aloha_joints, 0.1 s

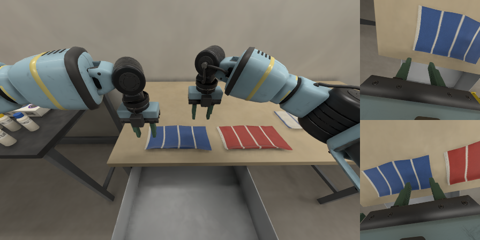R joints 120 19 -80 79 -91 100 59, 572 -85 968, 0 1 -100, 1 -100 -1, 47. L joints 132 32 -97 104 101 -87 72, 485 119 962, 0 0 -100, 0 -100 0, 44. Torso joints 380. Base. Head 0 43. Camera 206 0 1288, 73 0 -68, 0 -100 0
[2.311, 0.554, -1.690, 1.820, 1.766, -1.525, 1.249, 0.40, 2.094, 0.330, -1.396, 1.371, -1.588, 1.743, 1.028, 0.43, 0.380, 0.000, 0.000, 0.000, -0.001, 0.752]

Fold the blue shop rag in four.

[2.287, 0.471, -1.687, 1.764, 1.751, -1.513, 1.276, 0.40, 2.094, 0.272, -1.405, 1.275, -1.604, 1.730, 0.989, 0.43, 0.380, 0.000, 0.000, 0.000, -0.001, 0.755]
